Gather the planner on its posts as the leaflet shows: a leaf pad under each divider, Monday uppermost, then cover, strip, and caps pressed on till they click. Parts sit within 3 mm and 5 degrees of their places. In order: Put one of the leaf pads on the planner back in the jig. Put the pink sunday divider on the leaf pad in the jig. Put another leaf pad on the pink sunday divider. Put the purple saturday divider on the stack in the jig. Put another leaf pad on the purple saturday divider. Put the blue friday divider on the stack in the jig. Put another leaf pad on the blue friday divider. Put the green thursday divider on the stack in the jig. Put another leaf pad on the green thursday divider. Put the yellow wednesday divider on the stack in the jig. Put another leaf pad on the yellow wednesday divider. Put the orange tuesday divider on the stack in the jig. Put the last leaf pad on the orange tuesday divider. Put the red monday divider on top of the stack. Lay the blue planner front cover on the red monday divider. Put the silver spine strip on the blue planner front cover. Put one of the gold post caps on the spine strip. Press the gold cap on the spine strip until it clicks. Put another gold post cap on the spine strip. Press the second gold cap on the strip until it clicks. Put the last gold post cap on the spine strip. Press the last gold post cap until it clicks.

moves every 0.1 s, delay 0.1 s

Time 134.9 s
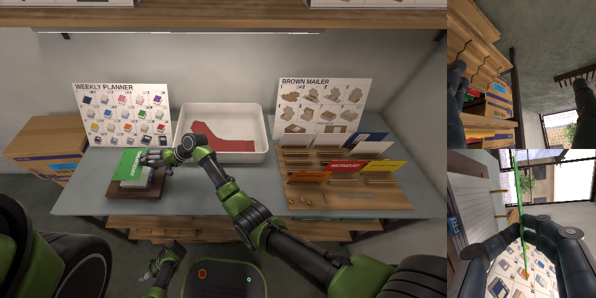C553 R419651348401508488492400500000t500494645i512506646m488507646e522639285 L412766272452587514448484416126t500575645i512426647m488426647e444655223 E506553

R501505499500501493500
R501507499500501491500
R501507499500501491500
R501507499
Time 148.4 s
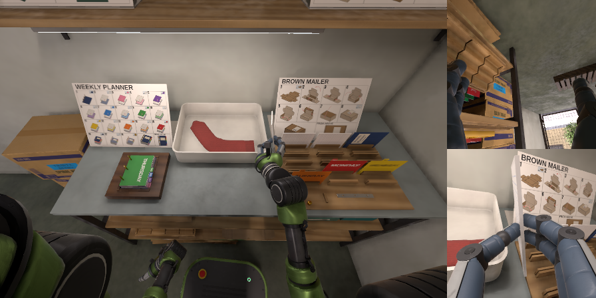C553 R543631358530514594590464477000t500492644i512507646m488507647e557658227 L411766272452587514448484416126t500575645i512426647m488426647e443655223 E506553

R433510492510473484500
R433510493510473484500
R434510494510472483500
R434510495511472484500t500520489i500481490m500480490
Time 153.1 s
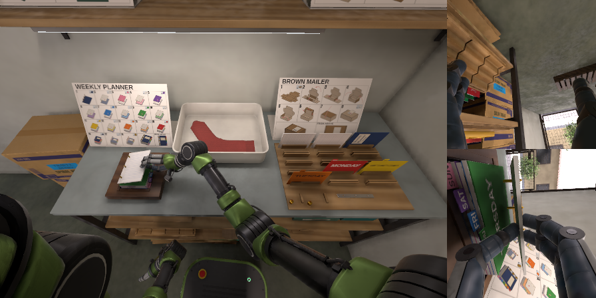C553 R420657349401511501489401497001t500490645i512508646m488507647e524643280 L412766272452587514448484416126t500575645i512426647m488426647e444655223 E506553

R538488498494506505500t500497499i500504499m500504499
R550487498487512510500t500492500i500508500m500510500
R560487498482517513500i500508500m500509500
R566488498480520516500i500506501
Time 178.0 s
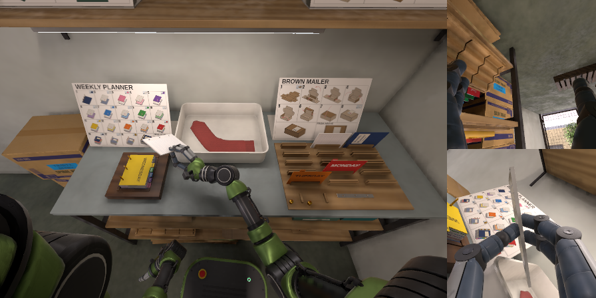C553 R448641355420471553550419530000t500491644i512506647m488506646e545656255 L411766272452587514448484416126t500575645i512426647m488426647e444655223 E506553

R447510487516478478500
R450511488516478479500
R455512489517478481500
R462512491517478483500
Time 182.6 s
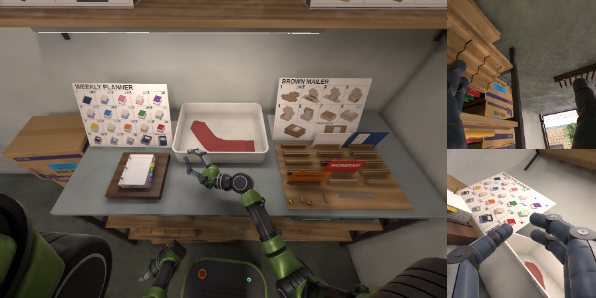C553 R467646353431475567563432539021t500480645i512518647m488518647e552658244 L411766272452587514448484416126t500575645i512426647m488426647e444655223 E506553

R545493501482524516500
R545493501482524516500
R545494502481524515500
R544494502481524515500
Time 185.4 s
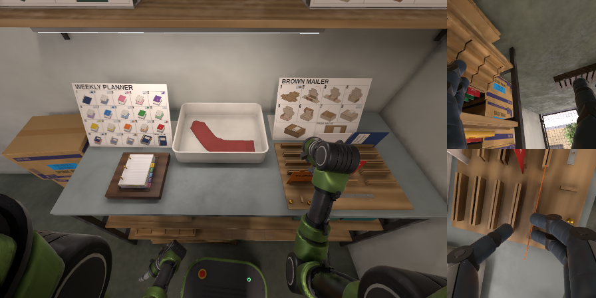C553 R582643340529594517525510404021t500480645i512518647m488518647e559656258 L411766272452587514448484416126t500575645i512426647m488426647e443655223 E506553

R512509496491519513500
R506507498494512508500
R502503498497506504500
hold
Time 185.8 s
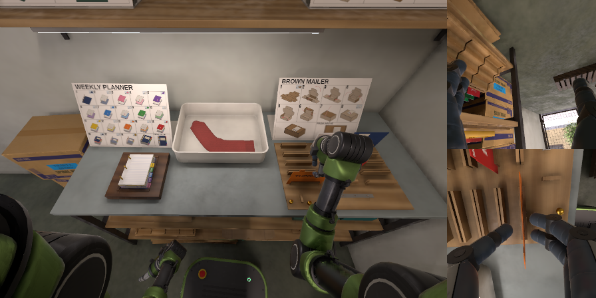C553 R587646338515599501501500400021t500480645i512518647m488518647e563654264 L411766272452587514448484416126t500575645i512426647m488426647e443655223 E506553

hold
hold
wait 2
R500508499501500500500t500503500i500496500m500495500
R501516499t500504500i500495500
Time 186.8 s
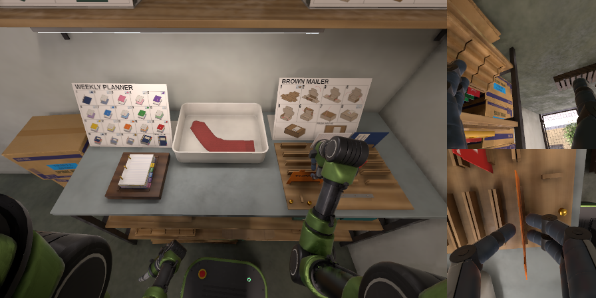C553 R587652338514599500499500400011t500485645i512513647m488513647e562656260 L411766272452587514448484416126t500575645i512426647m488426647e443655223 E506553

R500503499t500504501i500495500m500494500
R500500499t500504501i500495500m500495500
R500490499t500505500i500495500
R500480499500499500500t500504498i500497499m500496498
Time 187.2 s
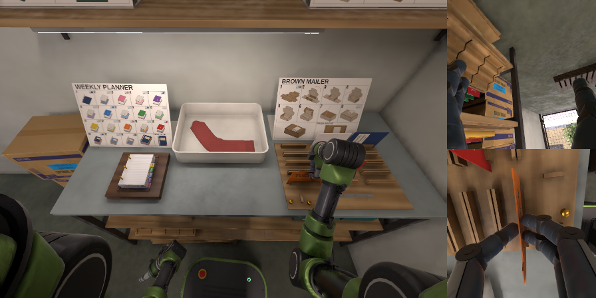C553 R587654338514599500499500400000t500489646i512507647m488506647e561656259 L411766272452587514448484416126t500575645i512426647m488426647e443655223 E506553

R498470499500496499500t500513493i500491495m500489494
R496465499499491498500t500520488i500485491m500482490
R487468500499483494500t500522487i500483491m500481490
R478476501499476491500
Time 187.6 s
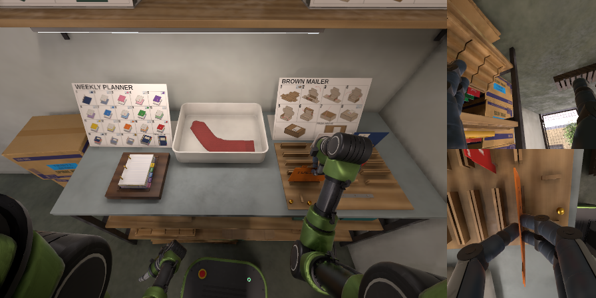C553 R587646338515599501503500400000t500492645i512505646m488505646e563654264 L411766272452587514448484416126t500575645i512426647m488426647e443655223 E506553

R466486501501472487500i500483491
R457494501503472484500
R450500501506473482500
R446504501508474481500
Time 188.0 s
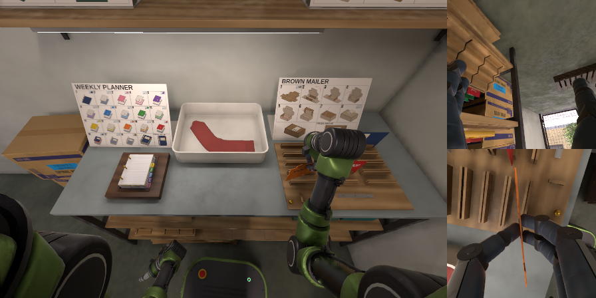C553 R577640339527596507531498405000t500493644i512505646m488505646e560654266 L411766272452587514448484416126t500575645i512426647m488426647e443655223 E506553

R443506501509474481500
R442507501510474481500
R442507500511474481500
R443506499512474481500
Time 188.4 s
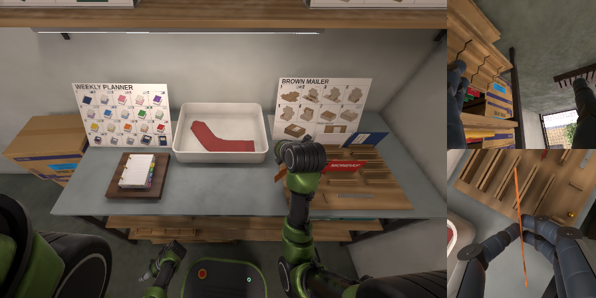C553 R559641340543586527558496419000t500493644i512505646m488505646e553657255 L411766272452587514448484416126t500575645i512426647m488426647e443655223 E506553

R444503498513474482500
R446501497514474483500
R447498497514473484500
R449496496514473485500
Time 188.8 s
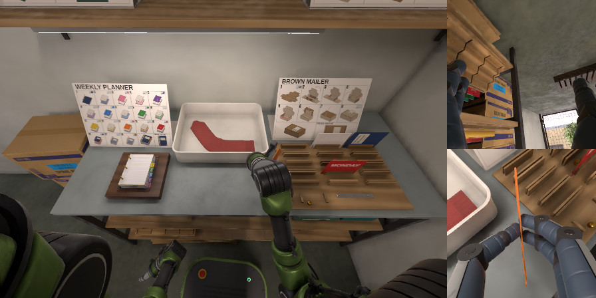C553 R541642341549570552578491438000t500493644i512505646m488505646e553659242 L411766272452587514448484416126t500575645i512426647m488426647e444655223 E506553

R450494495514473486500
R451494494514473486500
R451494493514472487500
R452494493514472487500
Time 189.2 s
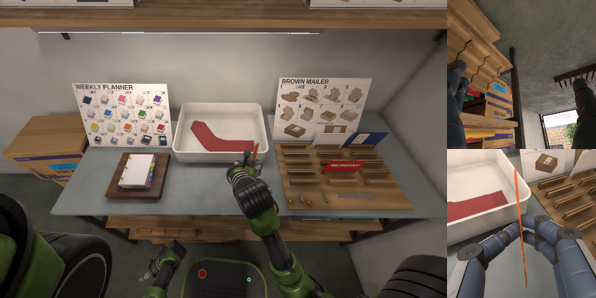C553 R523640340540552576591484463000t500493644i512505646m488505646e558659234 L411766272452587514448484416126t500575645i512426647m488426647e444655223 E506553

R453495492514472487500
R453496492515472487500
R453497491515472488500
R453498491515472488500
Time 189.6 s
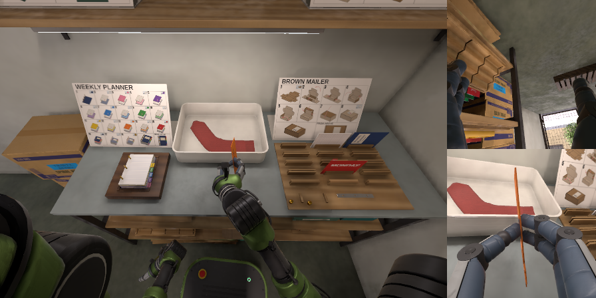C553 R506638338519533592596473490000t500493644i512505646m488505646e563658230 L411766272452587514448484416126t500575645i512426647m488426647e444655223 E506553

R453499492515472488500
R453500492516472488500
R453500493516472487500
R453501493516472487500
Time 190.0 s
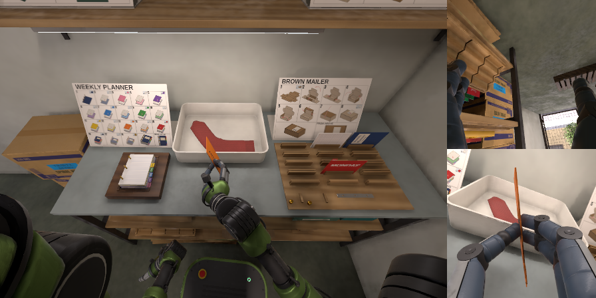C553 R490637336492515599590458514000t500493644i512505646m488505646e565658228 L411766272452587514448484416126t500575645i512426647m488426647e443655223 E506553

R452501495516472487500
R452501497516473487500
R452501499516473487500
R452502500516473486500
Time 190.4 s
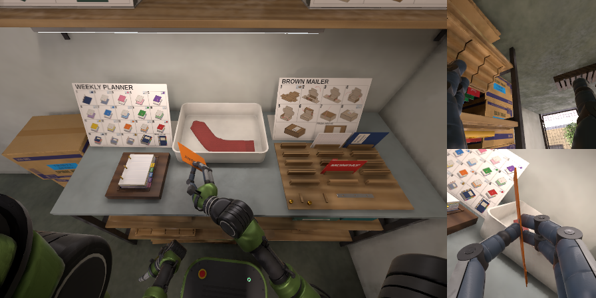C553 R473637334463500593575441530000t500493644i512505646m488505646e563658230 L411766272452587514448484416126t500575645i512426647m488426647e443655223 E506553

R453503503516473486500
R452504506516473486500
R452505509516472486500
R452506512516472486500t500520489m500481490
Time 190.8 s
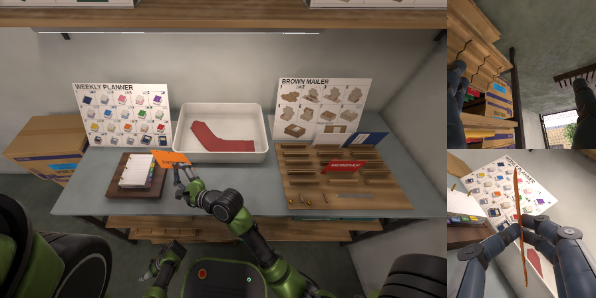C553 R456638334436493576553424538000t500493644i512505646m488505646e555659238 L411766272452587514448484416126t500575645i512426647m488426647e444655223 E506553

R453508515516472486500
R453509517516473487500
R455511518516473487500
R457512519516473488500
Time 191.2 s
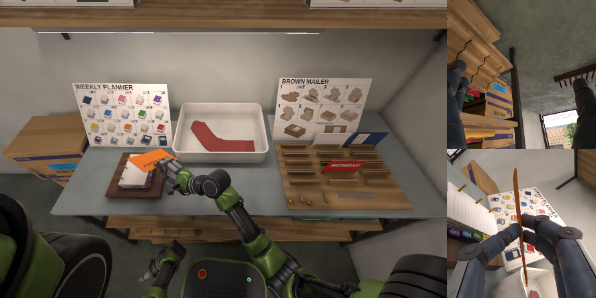C553 R439641339414493551528411535000t500493644i512505646m488505646e543657253 L412766272452587514448484416126t500575645i512426647m488426647e444655223 E506553

R462512518516472488500
R467512517517472489500
R474512514517473491500
R480513511516475492500
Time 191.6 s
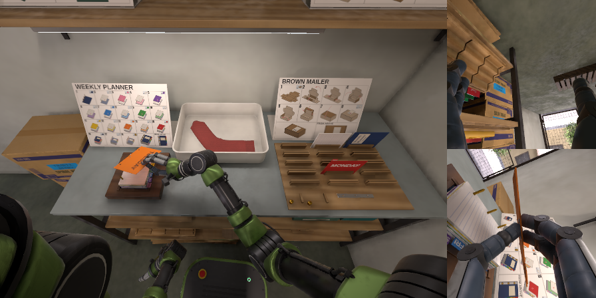C553 R425645344402499520506403523000t500493644i512505646m488505646e531650270 L412766272452587514448484416126t500575645i512426647m488426647e444655223 E506553

R488512508514478494500
R493509504512482495500
R498505502508488497500
hold
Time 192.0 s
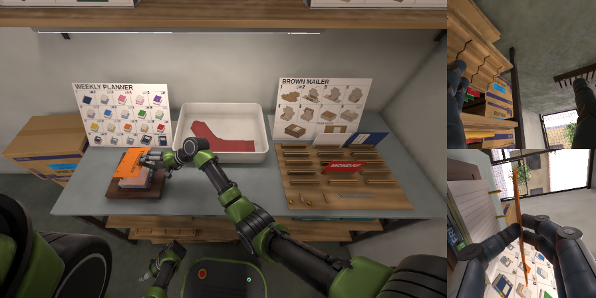C553 R419650347400505493495400506000t500493644i512505646m488505646e524641282 L412766272452587514448484416126t500575645i512426647m488426647e444655223 E506553

R501500499
hold
hold
R500505499501500499500
R499510499503500498500
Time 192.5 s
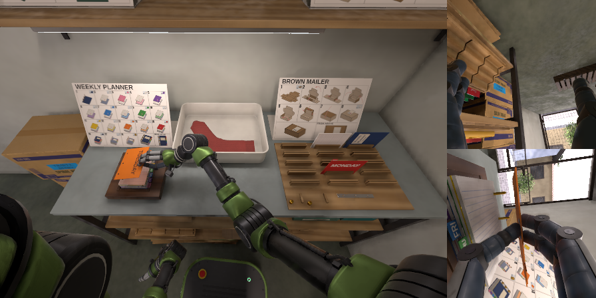C553 R419651347401507488493400502000t500493644i512505646m488505646e523640284 L412766272452587514448484416126t500575645i512426647m488426647e444655223 E506553

R499513498
R500512498
R500510499500500499500
R501509499500500498500
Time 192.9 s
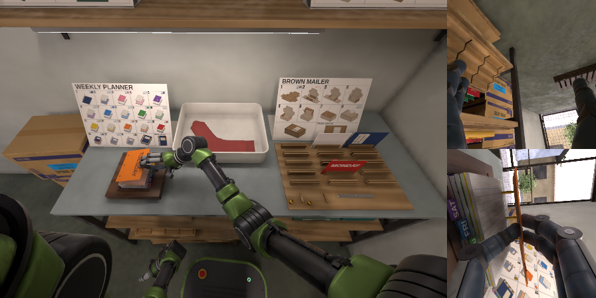C553 R419655347401509488491400499000t500493644i512505646m488505646e523640283 L412766272452587514448484416126t500575645i512426647m488426647e444655223 E506553

R500507499500500495500t500519490i500482491m500480489
R500504499500500493500
hold
hold
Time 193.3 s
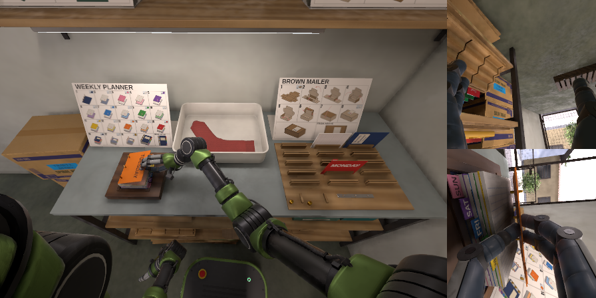C553 R419658347402513488487401500000t500493644i512505646m488505646e522639284 L412766272452587514448484416126t500575645i512426647m488426647e444655223 E506553

hold
hold
R502497499t500510495i500491496m500490495
R505495499t500501500i500499500m500499500
R513493499t500499500i500501500m500501500
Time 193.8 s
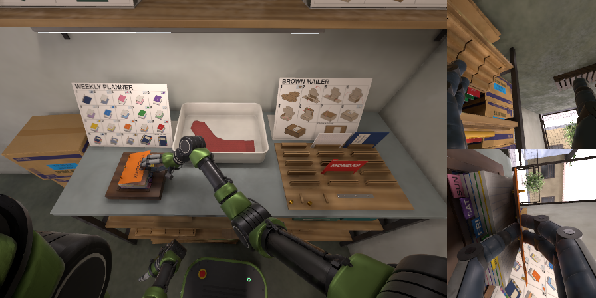C553 R419658347402516488484401500000t500492644i512505646m488505646e521639284 L412766272452587514448484416126t500575645i512426647m488426647e444655223 E506553

R522492499499501501500t500498500i500503500m500503500
R534489500495506505500t500497499i500504499m500504499
R541488500489512511500t500492500i500509500m500510500
R549489503483517515500t500491500i500510500m500511500
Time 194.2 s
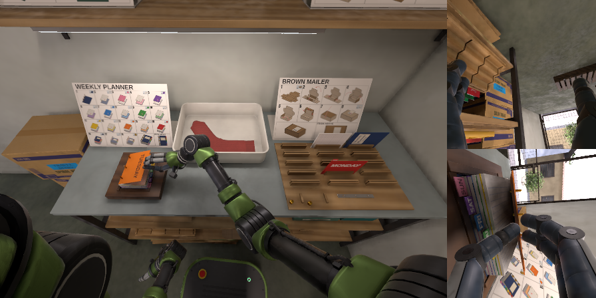C553 R424655347402514490486401501001t500489645i512508646m488508646e525641282 L412766272452587514448484416126t500575645i512426647m488426647e444655223 E506553

R554491504481520517500t500494501
R558493506480521518500
R559494507480522519500
R559496508479521519500
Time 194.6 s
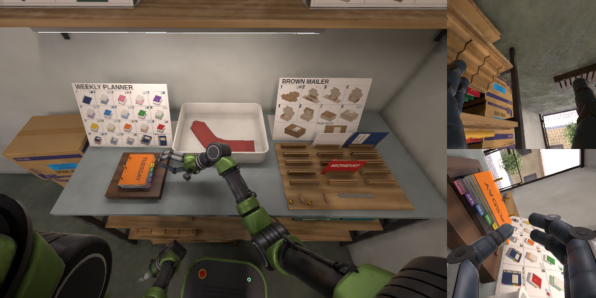C553 R441652349401497510505403522019t500481645i512518646m488518646e537650272 L412766272452587514448484416126t500575645i512426647m488426647e444655223 E506553

R559496509480521519500
R559497509480521519500
R559497509480522519500
R558497508480522519500
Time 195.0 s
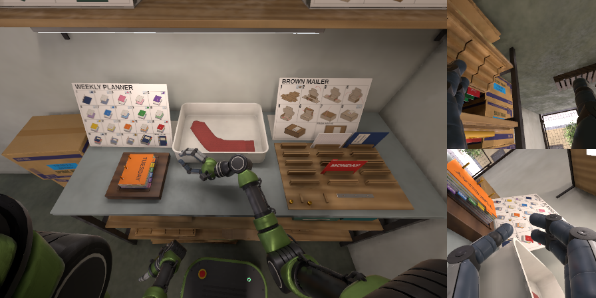C553 R461650353409482537533414539020t500481646i512518646m488519646e547656259 L411766272452587514448484416126t500575645i512426647m488426647e444655223 E506553

R558497509480522519500
R558497509480521519500
R558497509480521518500
R558496509480522518500
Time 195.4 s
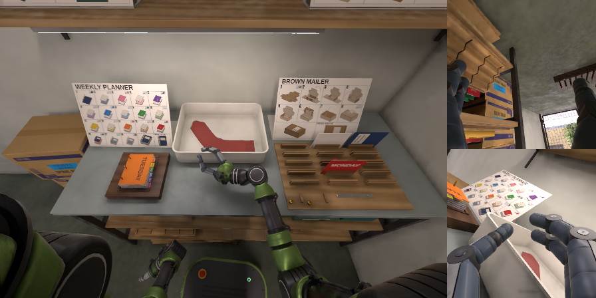C553 R481649357426476563560435546020t500481646i512518646m488519646e553658246 L411766272452587514448484416126t500575645i512426647m488426647e443655223 E506553

R558496509480522518500
R558495510480522519500
R558495510480522519500
R558495511480522518500
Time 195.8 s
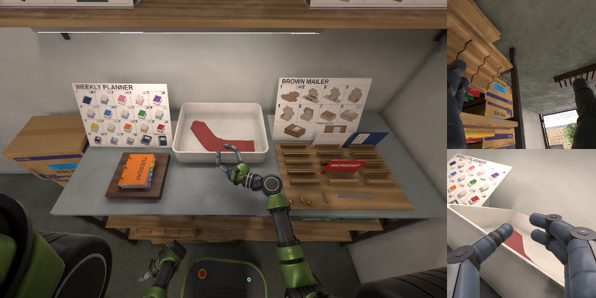C553 R501648361449481584582460541020t500481646i512518646m488519646e555659236 L411766272452587514448484416126t500575645i512426647m488426647e443655223 E506553

R558496511480522518500
R558496511480522518500
R557495511480522518500
R557495511480522518500
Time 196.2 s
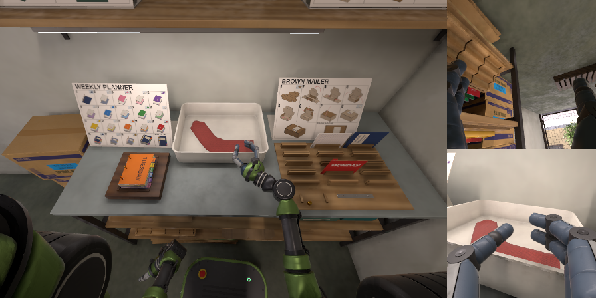C553 R521647366475495597596487524020t500481646i512518646m488519646e555658230 L411766272452587514448484416126t500575645i512426647m488426647e443655223 E506553

R556495511480522518500
R556496511480522518500
R556496512480522518500
R556496512480522518500
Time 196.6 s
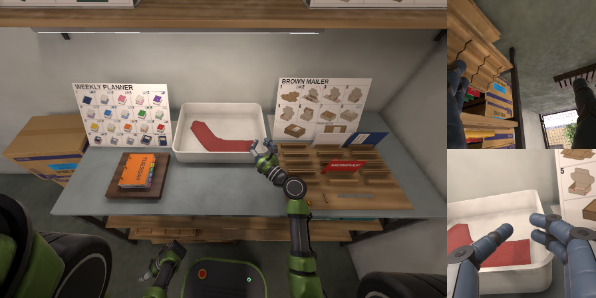C553 R541646370498516599599511500020t500481646i512518646m488519646e555658230 L411766272452587514448484416126t500575645i512426647m488426647e443655223 E506553

R556495512480522518500
R557495512479522518500
R558495513479523518500
R559495513479523518500
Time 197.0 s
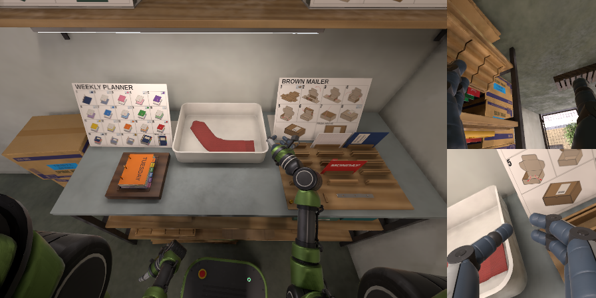C553 R560645374516540590592528471020t500481646i512518646m488519646e555659238 L411766272452587514448484416126t500575645i512426647m488426647e443655223 E506553

R559494513479523518500
R560493513479522518500
R561493514479522518500
R563492514480522518500
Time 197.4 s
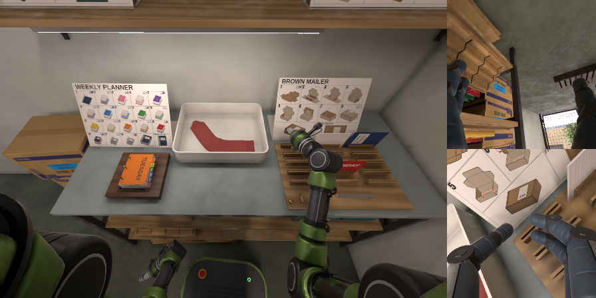C553 R580644378526564572574535442020t500481646i512518646m488519646e560657255 L411766272452587514448484416126t500575645i512426647m488426647e443655223 E506553

R563493514480522518500
R562493513480522518500
R559494513479522518500
R556495512479522518500
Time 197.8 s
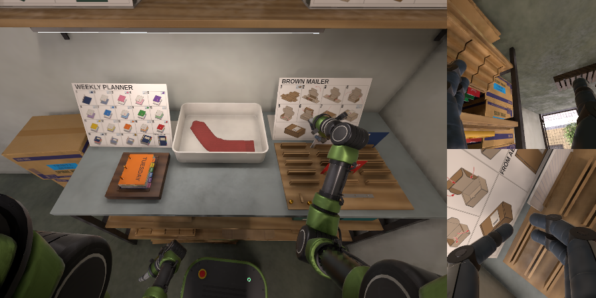C553 R602643383525584548549532419020t500481646i512518646m488519646e570650275 L411766272452587514448484416126t500575645i512426647m488426647e443655223 E506553

R551497512479522517500
R544501510480521517500
R536504508481520516500
R525507505483518515500
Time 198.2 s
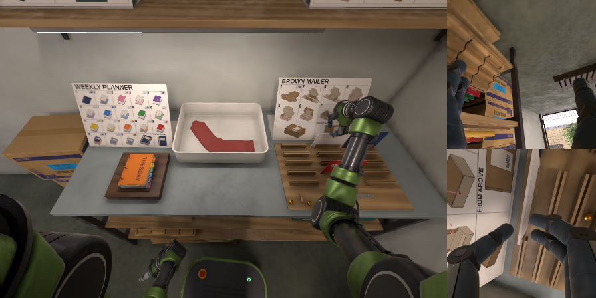C553 R619643386515597520521517404020t500481646i512518646m488519646e582637292 L411766272452587514448484416126t500575645i512426647m488426647e443655223 E506553

R516508503486516512500
R507505501491510508500
hold
hold
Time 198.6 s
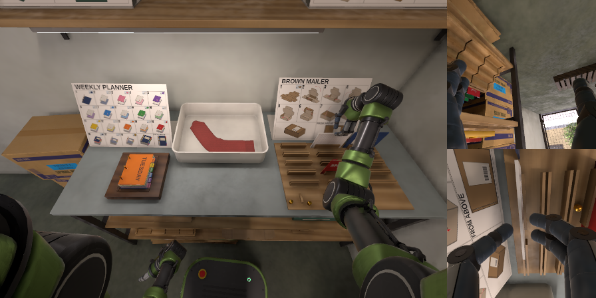C553 R626646387501600501501501400020t500481646i512518646m488519646e588626300 L411766272452587514448484416126t500575645i512426647m488426647e443655223 E506553

R499499499
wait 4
R499499500
hold
hold
R499499499
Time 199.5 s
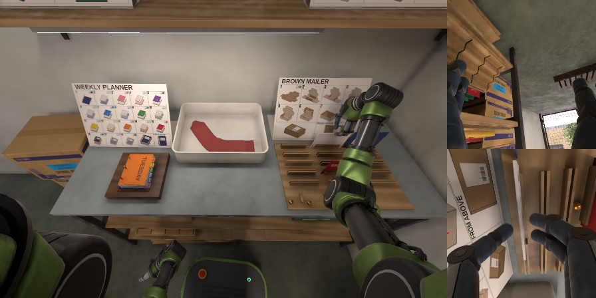C553 R626646388500600500500500400020t500481646i512518646m488519646e589626300 L411766272452587514448484416126t500575645i512426647m488426647e443655223 E506553

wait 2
R499508499500501500500t500505500i500496500m500496500
R499516499
R499520499t500505500m500496500
R499517499t500505500i500496500m500495500
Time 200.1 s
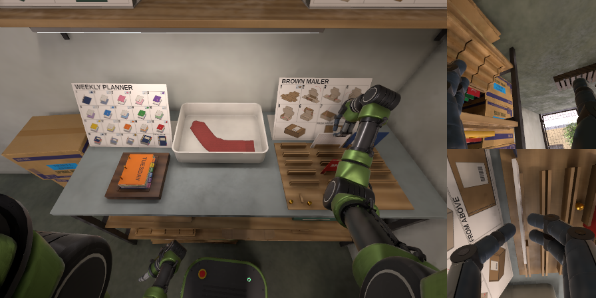C553 R626649388500600500499500400013t500485646i512515646m488516646e588627300 L411766272452587514448484416126t500575645i512426647m488426647e443655223 E506553

R499511499t500505500i500496500
R499506499t500505500i500496500m500495500
Rt500505500i500496500m500495500
R500499499t500505500i500496500m500495500
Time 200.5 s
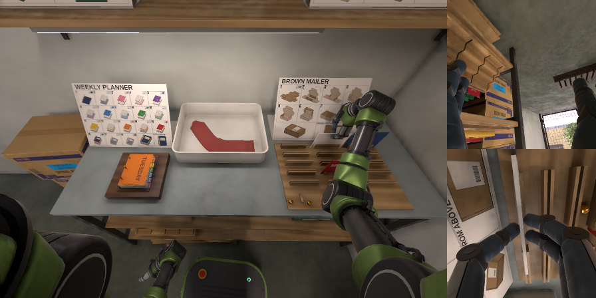C553 R626654388500600500499500400003t500491646i512511646m488511647e588628298 L411766272452587514448484416126t500575645i512426647m488426647e443655223 E506553

R500490499t500501500i500496501m500501500
R499480499t500506497i500497499m500496498
R498469499503497498500t500515492i500490495m500489495
R494464498507493495500t500522487i500484491m500482492
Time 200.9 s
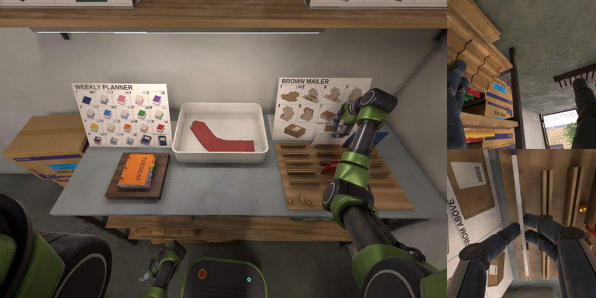C553 R626650387500600500499500400000t500492646i512510647m488510647e588628299 L411766272452587514448484416126t500575645i512426647m488426647e443655223 E506553

R484465495513488490500t500523486i500482491m500481491
R472470492517484486500i500482491
R459476489520482482500
R450480488521481481500t500521488
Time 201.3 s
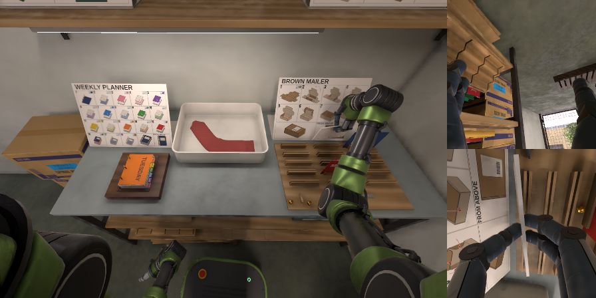C553 R620639386511598516514514402000t500494644i512509646m488509646e585631296 L411766272452587514448484416126t500575645i512426647m488426647e443655223 E506553

R443485486521482480500
R438488485520482480500
R434491484520482479500
R433492483520482479500
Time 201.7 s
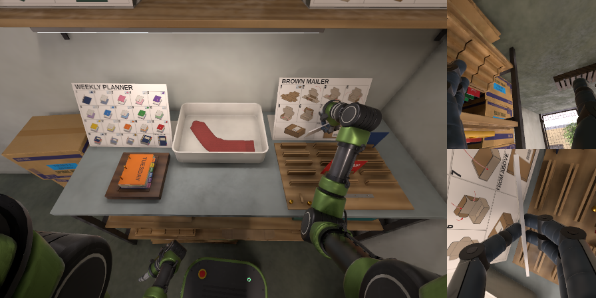C553 R602634383527586542539530413000t500494645i512509646m488509646e573645283 L411766272452587514448484416126t500575645i512426647m488426647e443655223 E506553

R433494483521482479500
R433495483521482479500
R434496484521482479500
R436497484520482479500
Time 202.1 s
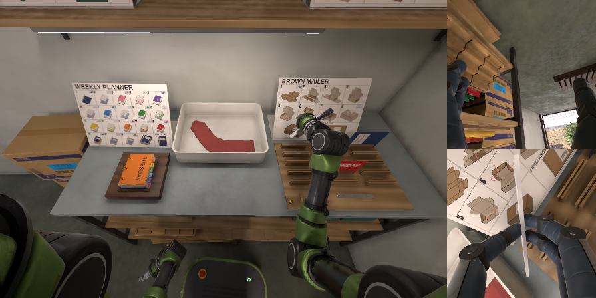C553 R580632378535565567564536432000t500494645i512509646m488509646e561654265 L411766272452587514448484416126t500575645i512426647m488426647e443655223 E506553

R438498485520481480500
R439499485520481480500
R440500486521481480500
R440502486521481479500
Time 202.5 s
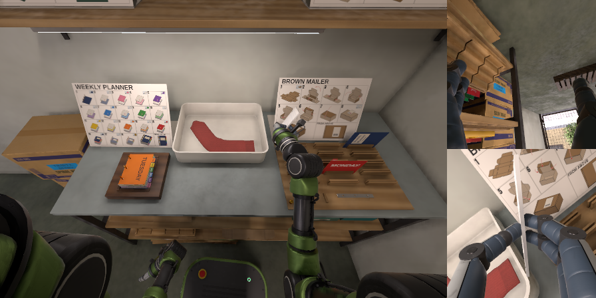C553 R558630374531539587585530456000t500494645i512509646m488509646e555658247 L411766272452587514448484416126t500575645i512426647m488426647e443655223 E506553

R440504486520481479500
R440505486520481479500
R439506487520480479500
R439508487520480479500
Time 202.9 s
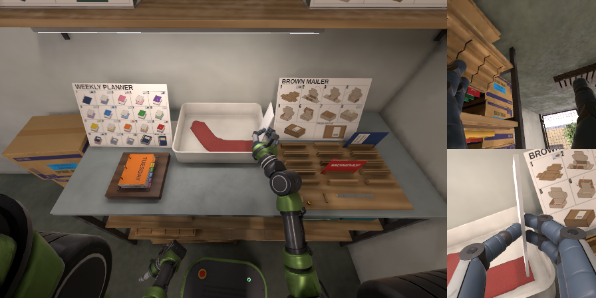C553 R538631370517512598597515481000t500494644i512509646m488509646e556659234 L411766272452587514448484416126t500575645i512426647m488426647e443655223 E506553

R438509487519480478500
R437509488519480478500
R436509488519480478500
R436510489519480478500t500520489i500481490m500481491
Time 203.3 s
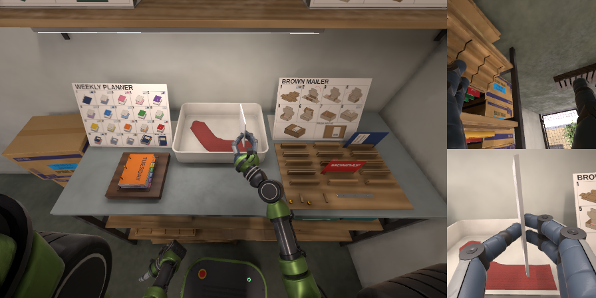C553 R516634366495488599600491504000t500494644i512509646m488509646e557658230 L411766272452587514448484416126t500575645i512426647m488426647e443655223 E506553

R437510489519480478500
R437510489519479478500
R438509489519479478500
R439509489519479478500
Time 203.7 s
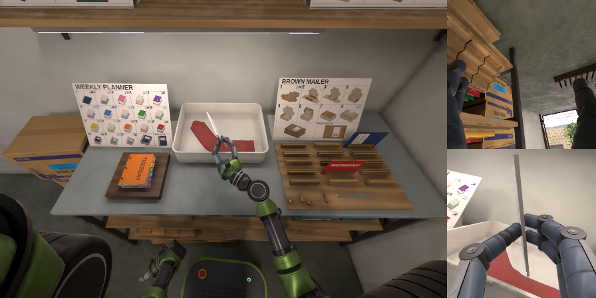C553 R495637362468472591591464521000t500494645i512509646m488509646e556659234 L411766272452587514448484416126t500575645i512426647m488426647e443655223 E506553

R439508489519480478500
R439508490519480478500
R438507490518480478500
R437507490517480477500
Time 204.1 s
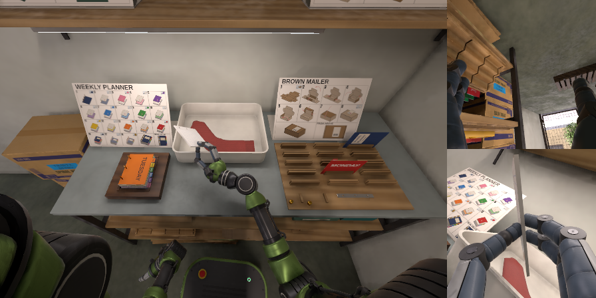C553 R473640359441465573572437528000t500494645i512509646m488509646e553658243 L411766272452587514448484416126t500575645i512426647m488426647e443655223 E506553

R436507489516480477500
R435507489516480476500
R435508488516480476500
R435508489516480476500
